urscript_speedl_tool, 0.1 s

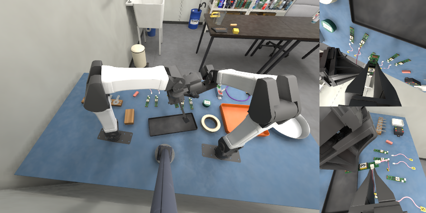R 106 482 390, -81 59 -2, -18 -22 96, 7. L 90 492 338, 8 83 55, -97 20 -15, 19. Camera 631, 0 84 53, 100 0 0

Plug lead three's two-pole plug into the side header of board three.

speedl(in_tool([0.004, 0.007, -0.003, -0.02, -0.01, -0.02]), a=5) # right
rq_move(161) # right
speedl(in_tool([0.000, 0.000, 0.000, 0.00, 0.00, 0.00]), a=5) # left
rq_move(225) # left
